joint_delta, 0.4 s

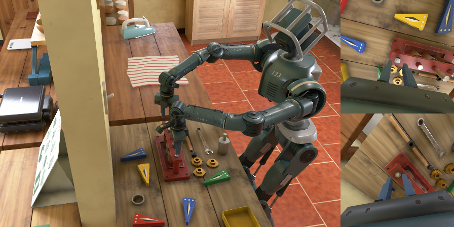R joints 102 -5 -127 35 -52 80 152, 611 -38 166, -1 0 -100, -87 49 1, 28. L joints 91 25 -90 55 90 -91 -150, 609 214 165, 0 1 -100, 0 -100 -1, 28. Torso joints 409. Base. Camera 875 1459 1269, -15 -80 -58, -98 18 1

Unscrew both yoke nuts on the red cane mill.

R483503491519492464531500 L486495476494507532489500 B500500500
